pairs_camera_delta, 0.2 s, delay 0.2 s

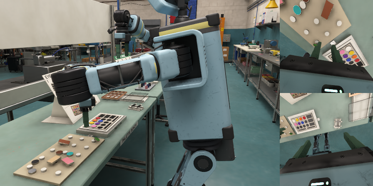R -98 -217 1229, 0 96 26, 31 -25 92, 110. L -240 131 958, 0 97 26, -32 -25 91, 34. Base. Camera 467, 0 -97 -26

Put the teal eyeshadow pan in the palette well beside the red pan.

R: position x=+0 y=+0 z=+0 rotation rx=+0.1 ry=+0.0 rz=+0.0 | L: position x=-23 y=+43 z=-100 rotation rx=-0.1 ry=+5.3 rz=+1.3 | base forward=+0 left=+0 turn_left=+0.0
